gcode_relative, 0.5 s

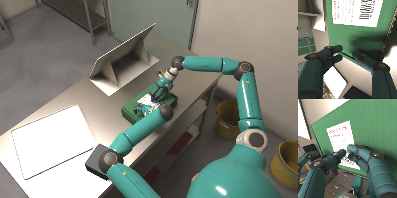R 592 -173 92, 12 56 -82, -16 -80 -57, 2, tips 0 -11 146, 12 8 146, -12 8 146. L 573 -50 99, 67 0 -74, -74 -2 -67, 19, tips 0 18 145, 12 -18 146, -12 -18 146. Base. Camera 30 428 1158, 43 -43 -79, -71 -71 0

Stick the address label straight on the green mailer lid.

T1 G91 G1 X-21.8 Y-0.6 Z-1.6 A0.0 B0.0 C0.0 S8.0
T1 M100 (index) 0.0 2.1 0.5
T2 G91 G1 X0.0 Y0.0 Z0.0 A0.0 B0.0 C0.0 S25.9
T2 M100 (thumb) 0.0 1.3 0.3
